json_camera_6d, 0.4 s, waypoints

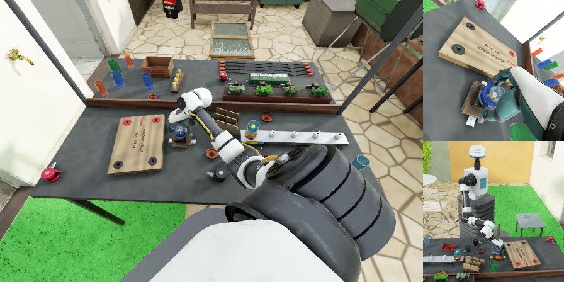R -146 -46 830, 1 58 82, -99 -11 8, 63, tips 15 8 124, 23 85 125, 7 86 125, -10 40 66, -22 39 60. Base. Head -43 54. Camera 1530, 0 -58 -81
{"arm": {"position": [-0.146, -0.046, 0.830], "rotation": [-0.135, 0.811, -0.570, -0.991, -0.106, 0.084], "gripper": 0.063, "thumb": [0.015, 0.008, 0.124], "index": [0.023, 0.085, 0.125], "middle": [0.007, 0.086, 0.125], "ring": [-0.010, 0.040, 0.066], "little": [-0.022, 0.039, 0.060]}, "base": [0.000, 0.000, 0.000], "head": [-0.750, 0.943]}

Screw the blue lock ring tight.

{"arm": {"position": [-0.147, -0.047, 0.829], "rotation": [0.361, 0.755, -0.547, -0.933, 0.291, -0.213], "gripper": 0.045, "thumb": [0.015, 0.020, 0.124], "index": [0.023, 0.073, 0.125], "middle": [0.007, 0.074, 0.125], "ring": [-0.010, 0.040, 0.066], "little": [-0.021, 0.039, 0.060]}, "base": [0.000, 0.000, 0.000], "head": [-0.750, 0.943]}
